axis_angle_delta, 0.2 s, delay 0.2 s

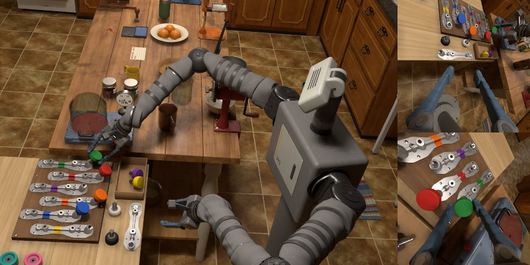R 704 -408 24, 59 -7 -80, 62 -60 51, 46. L 485 10 122, 40 -58 -70, -45 -80 40, 53. Camera 712 994 1346, -22 -73 -65, -97 21 9

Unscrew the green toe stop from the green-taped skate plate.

right position: 0.1 0.2 0.3; rotation: 0.56 -0.11 -0.82 26.0; gripper: 5.6
left position: 0.0 0.0 0.0
